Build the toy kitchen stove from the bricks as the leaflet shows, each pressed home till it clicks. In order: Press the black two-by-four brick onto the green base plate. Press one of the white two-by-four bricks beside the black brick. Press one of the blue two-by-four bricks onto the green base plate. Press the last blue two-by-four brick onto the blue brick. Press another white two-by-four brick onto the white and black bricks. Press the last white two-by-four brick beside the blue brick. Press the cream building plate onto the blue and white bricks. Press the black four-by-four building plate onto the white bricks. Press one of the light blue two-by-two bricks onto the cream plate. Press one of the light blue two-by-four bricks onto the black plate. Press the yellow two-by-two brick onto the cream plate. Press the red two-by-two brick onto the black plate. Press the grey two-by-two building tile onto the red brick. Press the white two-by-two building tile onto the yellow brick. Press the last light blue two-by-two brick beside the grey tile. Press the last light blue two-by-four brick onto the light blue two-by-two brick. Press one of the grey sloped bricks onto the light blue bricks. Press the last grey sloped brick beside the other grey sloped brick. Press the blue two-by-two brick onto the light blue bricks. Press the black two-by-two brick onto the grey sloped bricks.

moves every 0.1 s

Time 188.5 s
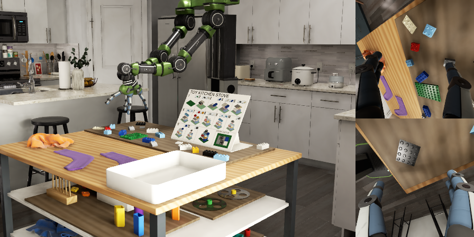C510 R431601945500600500408500461126t500425646i512574647m488574647e468521999 L409592891456588481581548535126t500575645i512426647m488426647e499529930

R501499502 L501499501
hold
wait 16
R502499501500501500500t500501500i500499500m500499500 L501498503500499500500t500499500i500501500m500501500
R505503500499505501500t500509500i500491500m500491500 L498496507502496500500t500491500i500509500m500509500
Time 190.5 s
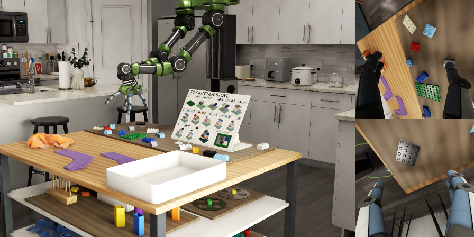C510 R430601945500600500408500461126t500425646i512573647m488573647e468520999 L409592891456588481581548535126t500575645i512426647m488426647e499529930

R509508497499510502500t500512500i500488500m500488500 L495493513505492499500t500488500i500512500m500512500
R517514496499517503500t500511500i500489500m500489500 L491489522509485499500t500489500i500511500m500511500
R524517496499523502500t500510499i500490499m500490499 L489485529512480498500t500489500i500511500m500511500
R532514500500527501500t500511500i500489500m500489500 L488484533513476498500t500489500i500511500m500511500
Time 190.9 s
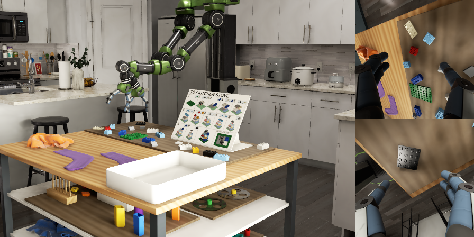C510 R435605943497600500403497477104t500439646i512560647m488560647e472525999 L406589897460590483575543551105t500562646i512440647m488440647e496527931

R538509505500529500500t500511500i500489500m500489500 L487482535513475498500t500489500i500511500m500511500
R545500513501528499500t500512500i500488500m500488500 L487481535513475497500t500489500i500511500m500511500
R550493521500527498500t500511498i500489497m500489497 L487481535513475497500t500489498i500511497m500511497
R552487526499525498500t500511493i500489492m500489492 L487480535512475496500t500489494i500511493m500511493
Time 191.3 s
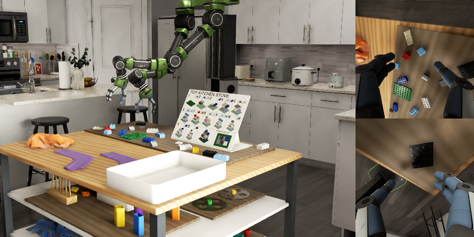C510 R449606945498600501401498511077t500452645i512546646m488546646e484539999 L402583909468594486557531576078t500548646i512453646m488453646e492523932

R553484529499524499500t500512487i500488486m500488486 L488481536511474496500t500488489i500512488m500512488
R552482530499523499500t500508494i500497499m500497499 L488480536511474496500t500491493i500505497m500505497
R552482530499522499500t500509498i500494499m500494499 L489481536511474496500t500491498i500506499m500506499
R552482529499522499500t500503496i500498497m500498497 L489480534510473496500t500497493i500503494m500503494
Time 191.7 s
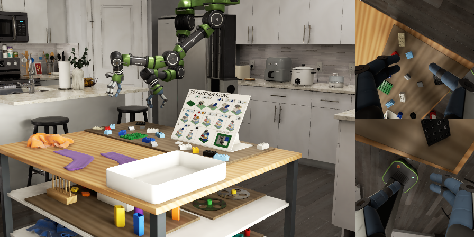C510 R467601955499600500407499538056t500464637i512537640m488537640e499550999 L398577921477597490532518593055t500536637i512463640m488463640e488520935

R552483528500522499500t500506497i500493495m500493495 L488480535509473495500t500495498i500505497m500505497
R553483528500523500500t500511495i500491495m500491495 L488480535508473495500t500502496i500499496m500499496
R553484528500523500500t500498499i500502500m500502500 L488481535508473495500t500499499i500500499m500500499
R553483529500523499500t500502498i500499499m500499499 L488481535507473495500t500493497i500505498m500505498
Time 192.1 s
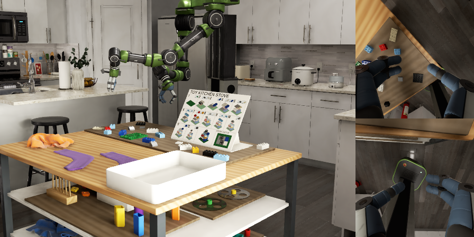C510 R485595964499600500421499561039t500473633i512529635m488529635e511554999 L393571933486599493501507600050t500534633i512467635m488467635e486519939

R551483528500522499500t500495497i500503496m500503496 L488481535507473494500t500499500i500501500m500501500
R545485525500519499500t500496498i500502497m500502497 L488481535506473494500t500495498i500504499m500504499
R537488520500516500500 L488482534505473494500t500503500i500498500m500498500
R526492514499511500500 L490484530504476495500t500498498i500502499m500502499
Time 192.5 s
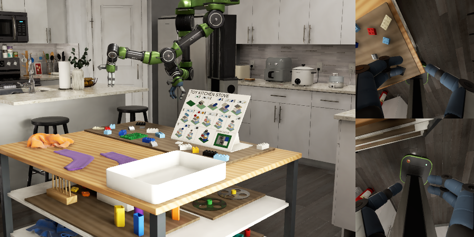C510 R501590972500600500438500578048t500467631i512532632m488532632e517554999 L389565945495600497469501595042t500529632i512470634m488470634e483516943

R516495508499507500500 L492486524503481496500t500505499i500497498m500497498
R508498504 L495490516502487497500
L498494510501492498500
L500497505501496499500
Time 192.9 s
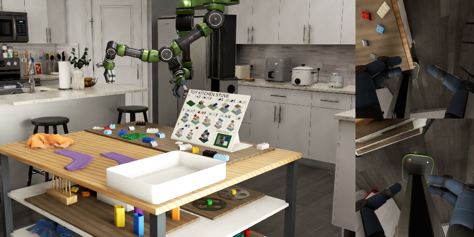C510 R505589975500600499443500582049t500466631i512533632m488533632e518553999 L387561952500600499452500588049t500533631i512468632m488468632e481514947

hold
hold
hold
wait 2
R502499500 L503499500
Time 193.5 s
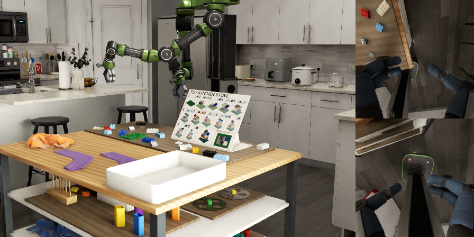C510 R505589975500600500442500582049t500466631i512533632m488533632e518553999 L387561952500600500451500587050t500534631i512467632m488467632e481514947

hold
hold
hold
hold
B500502501
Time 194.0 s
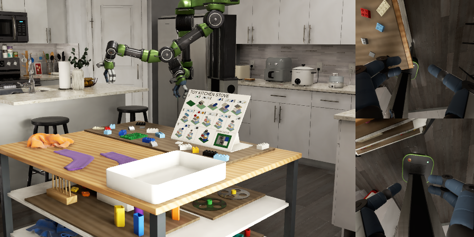C510 R505588974500600500442500582049t500466631i512533632m488533632e518553999 L387561952500600500451500587050t500534631i512467632m488467632e481515947

B498509503
B496519506
R503500498501500500500 L503498497 B493530509
B491539512
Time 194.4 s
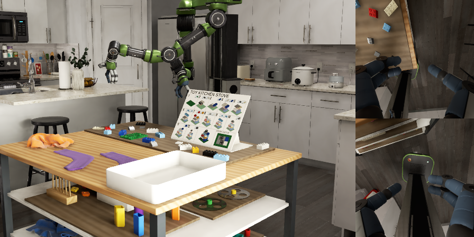C510 R510588967500600499441501581049t500466631i512533632m488533632e521553999 L393561942500600499449501586050t500534631i512467632m488467632e487515940

B489547515
B487554517
B486560519
B485564520
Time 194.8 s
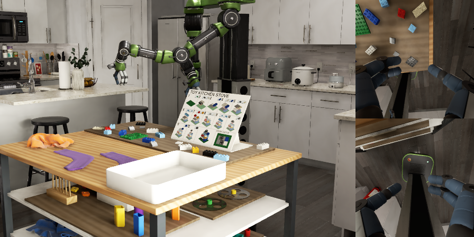C510 R528589945500600500437500577049t500466631i512533632m488533632e532553999 L412561914500600500445500583050t500534631i512467632m488467632e504515918

B484566521
B483567521
B484566521
B485564520
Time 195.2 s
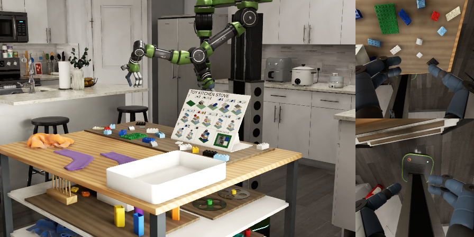C510 R550589920500600500432500573049t500466631i512533632m488533632e548553999 L436560882500600500440500580050t500534631i512467632m488467632e528515893

B486560519
B487555517
B489548515
B491540513
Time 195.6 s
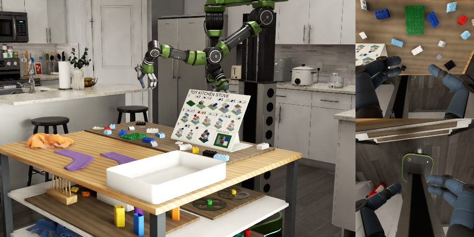C510 R569589901500600500429500570049t500466631i512533632m488533632e563553999 L457560858500600500436500577050t500534631i512467632m488467632e548514872

B493531510
B495521507
B498510503
B500505502
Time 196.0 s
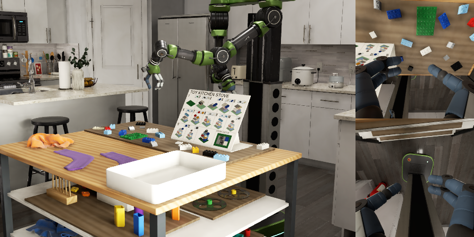C510 R575589895500600500427499569049t500466631i512533632m488533632e569553991 L464560850500600500435500576050t500534631i512467632m488467632e557514864

B501509503
B502519506
B504529509
B505538512
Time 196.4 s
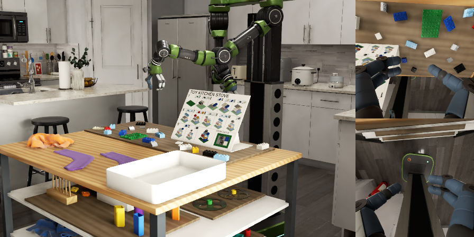C510 R579588888500600500426501567049t500466631i512533632m488533632e571553984 L469560841500600499433501574050t500534631i512467632m488467632e562514857

L507499493 B506547515
B507554517
B508559518
B508562519
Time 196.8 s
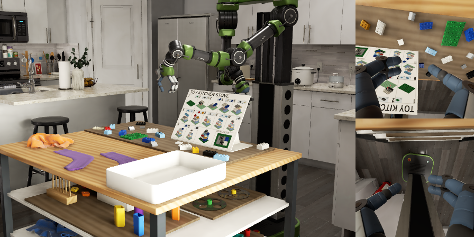C510 R594589864500600500423500563049t500466631i512533632m488533632e579553963 L486561811500600500429500571050t500534631i512467632m488467632e576515835

B508565521
B508567522
B508567522
B507566521
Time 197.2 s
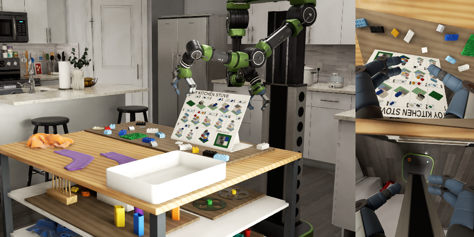C510 R612589838500600500419500558049t500466631i512533632m488533632e592553936 L508560779500600500425500566050t500534631i512467632m488467632e596515808

B507563520
B507559518
B507554517
B506547515
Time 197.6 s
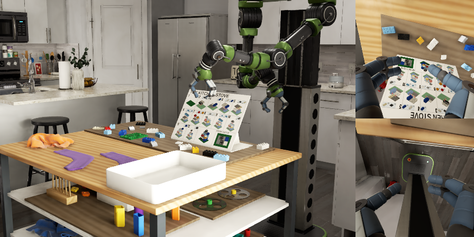C510 R630589816500600500416500554049t500466631i512533632m488533632e604553912 L529560751500600500422500562050t500534631i512467632m488467632e616515784

B505539513
B504530510
B503521507
B502511503
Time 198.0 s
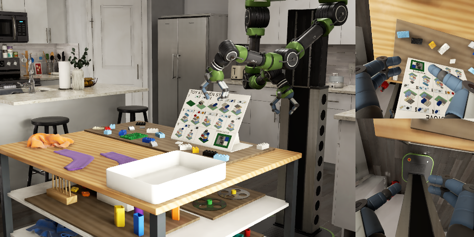C510 R639589806500600500414499552049t500466631i512533632m488533632e612553900 L540560738500600500420500560050t500534631i512467632m488467632e627515772

hold
hold
hold
hold
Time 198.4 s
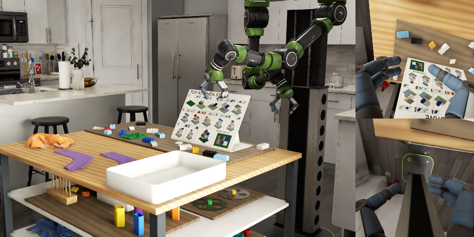C510 R638589807500600500414500552049t500466631i512533632m488533632e612553899 L539560739500600500420500560050t500534631i512467632m488467632e628515772

hold
hold
R502501500 L502500500
R501505501e500505499 L501504501e499503499
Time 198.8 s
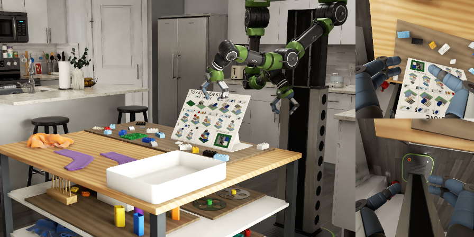C510 R638589806500600500414500552049t500466631i512533632m488533632e612553899 L539561738500600500420500560050t500534631i512467632m488467632e628515772

R500511502e500511499 L500510502e499510499
R500518501e500519499 L501517502e499517499
R500523501e500523499 L501523501e499522499
R501529500e500525500 L501529500e500524499
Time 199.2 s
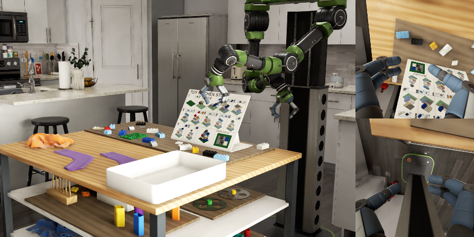C510 R638595807500600500414500552049t500466631i512533632m488533632e612558899 L539567739500600500420500560050t500534631i512467632m488467632e628520772

R501530500e500526500 L501530500e499525499
R501530500e500526500 L501529501e499525499
R501527501e500526500 L501527501e499525499
R501526501e500526499 L501526501e500525499
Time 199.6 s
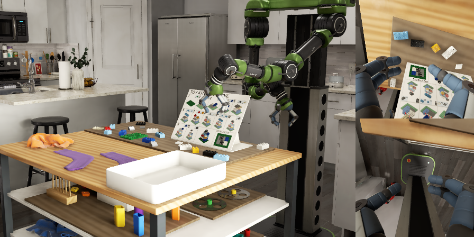C510 R638606806500600500414500552049t500466631i512533632m488533632e612567899 L539578739500600500420500560050t500534631i512467632m488467632e628529772

R501525501e500526499 L501524501e499525499
R501525501e500526499 L502524501e499525499
R501524501e500526499 L502524501e499524499
R501525501e500526499 L502525501e499524499
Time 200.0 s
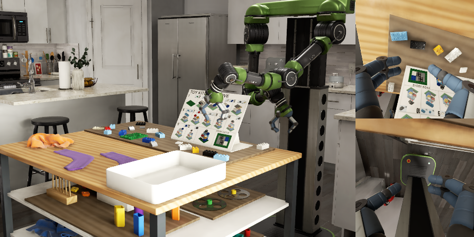C510 R638614806500600500414500552049t500466631i512533632m488533632e612576899 L539586739500600500420500560050t500534631i512467632m488467632e628538772

R501526500e500526499 L501525500e499524499
R501525500e500526499 L501524500e499524499
R501524500e500526499 L501524500e499524499
R501525501e500526499 L501525501e499524499
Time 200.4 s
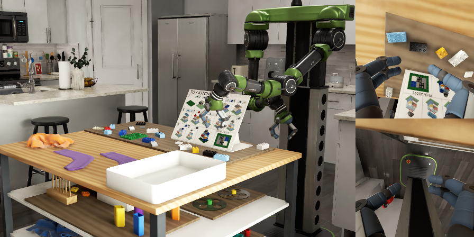C510 R638623806500600500414500552049t500466631i512533632m488533632e612585899 L539595739500600500420500560050t500534631i512467632m488467632e628547772

R501525501e500526499 L501524501e499524499
R501526501e500526499 L501525501e499524499
R501525501e500526499 L501525501e499524499
R501525500e500526499 L501524501e499524499
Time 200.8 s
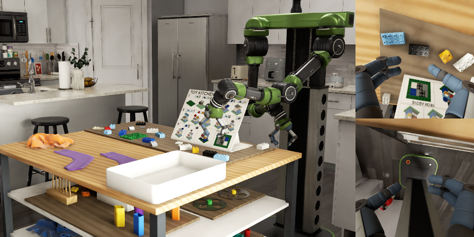C510 R638632807500600500414500552049t500466631i512533632m488533632e612594899 L539604739500600500420500560050t500534631i512467632m488467632e628556772

R501523500e500526498 L501522501e499524499
R500519500e501526497 L501518501e499523499
R500512501e501519498 L501512501e499517499
hold
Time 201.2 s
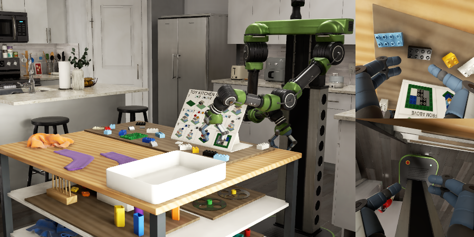C510 R638638807500600500414500552049t500466631i512533632m488533632e612602899 L539610739500600500420500560050t500534631i512467632m488467632e628564772

hold
hold
R501501500
hold
L501500500
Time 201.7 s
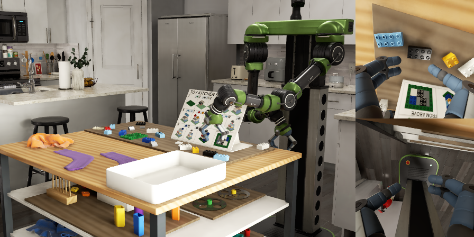C510 R638638806500600500414500552049t500466631i512533632m488533632e612603899 L539610739500600500420500560050t500534631i512467632m488467632e628564772

L499503500
L494513501
L491523503500501500500
L492527503
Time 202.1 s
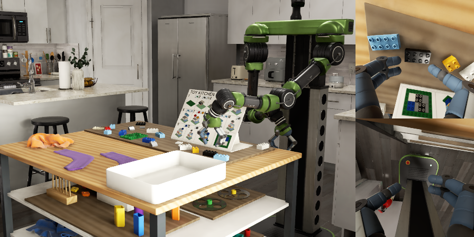C510 R638638806500600500414500552049t500466631i512533632m488533632e612603899 L537615739500600500420500560050t500534631i512467632m488467632e627563771

L496524502
L500518501
L501512501
L501506500
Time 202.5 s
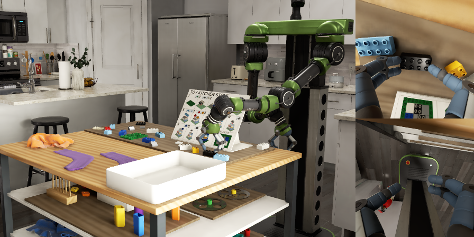C510 R638638806500600500414500552049t500466631i512533632m488533632e612603899 L536622739500600500420500561050t500534631i512467632m488467632e626561771

L501503501
hold
Lt500498499i500502499m500502499
Lt500495499i500505499m500505499
Li500505499
Lt500499500i500500499m500500499
Lt500496498i500502499m500502499
Lt500492497i500504499m500504499
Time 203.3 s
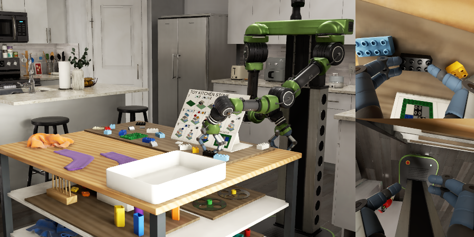C510 R638639806500600500414500552049t500466631i512533632m488533632e612603899 L536622739500600500421500561047t500533630i512468631m488468631e626561771

Lt500490496i500506499m500506499
hold
Lt500491496i500507498m500507498
L502500500
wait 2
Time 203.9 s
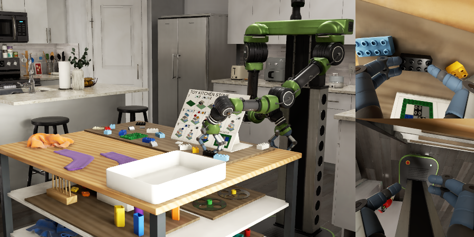C510 R638639806500600500414500552049t500466631i512533632m488533632e612603899 L536622739500600500421500561047t500533630i512468631m488468631e626561771

R500499501497502498500 Lt500494498i500504499m500505499
R498499502493504495500 Lt500498500i500501500m500501500
R495499504485509491500 Lt500501501i500499502m500499502
R492499505479513487500 L501499501t500502503i500497504m500497504
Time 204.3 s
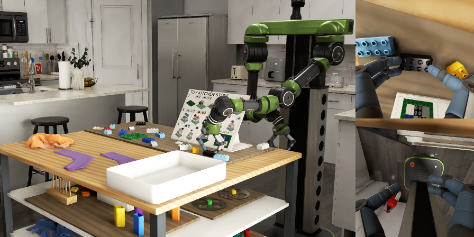C510 R637638807507599489418511556049t500466631i512533632m488533632e612602904 L536622739500600500420500561048t500534630i512468631m488468631e626561771

R490499506475517485500 L501496501t500503503i500497504m500497504
R490498506474519485500 L501491501i500497504m500497504
R490496505475521486500 L501483501
R491494505475522487500 L501476500t500499500i500500499m500500499
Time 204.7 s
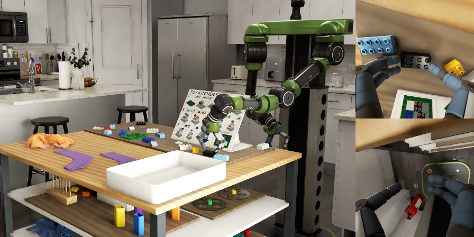C510 R634637808517589458437543565050t500466631i512533632m488533632e614595927 L536619739500600500420500561054t500536633i512465636m488465636e626562771

R493488502476521487500 L501477500t500496499i500502499m500502499
R495482500477519488500 L501483500t500498498i500502497m500502497
R494482500482518490500 L501488501t500497499i500501500m500501500
R492488501488518492500 L501489500t500501499i500500499m500500499
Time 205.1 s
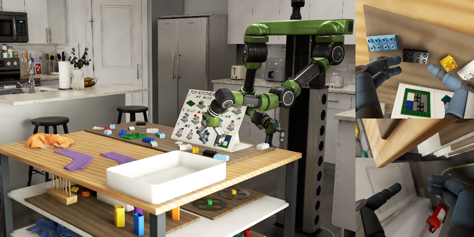C510 R632631807516573434459566563050t500466631i512533632m488533632e611587939 L536613739500600500420500561049t500533631i512467634m488467634e626561771

R491495502494516494500 L501491500i500500498m500500498
R492500503499514496500 L501493500i500500498m500500498
R493503503502512497500
R494500502502511497500
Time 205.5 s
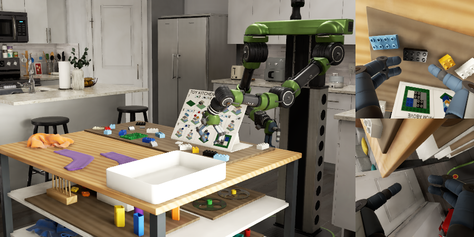C510 R628631808509571431473569567050t500466631i512533632m488533632e603585942 L536611739500600500420500561050t500534631i512467632m488467632e625561771

R495494499499510497500
R496489496497510497500
R494486494497512496500
R491483492498515495500
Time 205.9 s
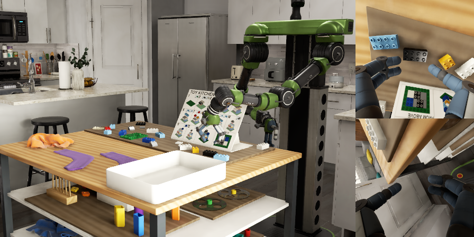C510 R626628807503570428485571569050t500466631i512533632m488533632e597585940 L536611739500600500421500561051t500534631i512467632m488467632e625561771

R489483492503518495500
R489488494509519496500
R490491497516520496500
R490490497521521494500
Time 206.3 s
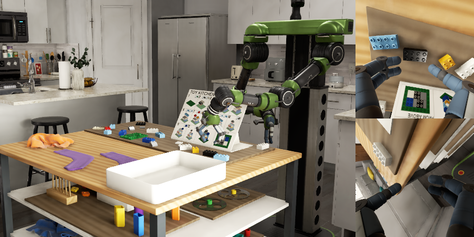C510 R621623805492577437506563577050t500466631i512533632m488533632e593588934 L536611739500600500420500561051t500534631i512467632m488467632e625561771

R490485495524522493500
R488482493526522492500
R486481493528521492500
R483479494529519491500
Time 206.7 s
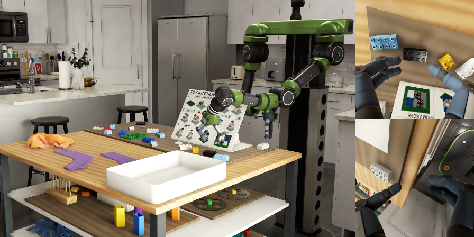C510 R616618803488593466533536587050t500466631i512533632m488533632e602597919 L536611739500600500420500561051t500534631i512467632m488467632e625561771

R482477495529517490500
R482476498525514489500
R484478500520511490500
R488483502514508493500
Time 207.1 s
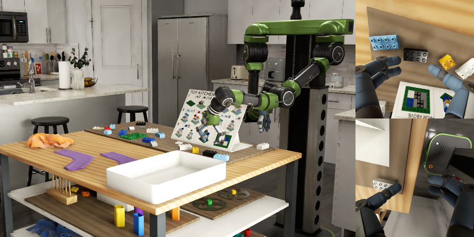C510 R610611803498600494550506587050t500466631i512533632m488533632e613603895 L536611739500600500420500561051t500534631i512467632m488467632e625561771

R493489503509505496500
hold
hold
hold
hold
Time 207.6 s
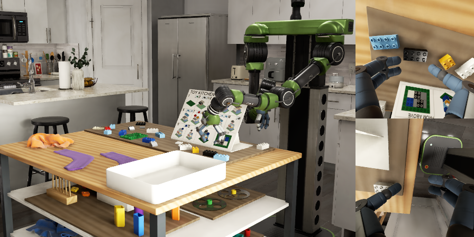C510 R609609804500600500552500585050t500466631i512533632m488533632e614604888 L536611739500600500421500561051t500534631i512467632m488467632e626561771

hold
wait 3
L501508502
L501518502
L501524502
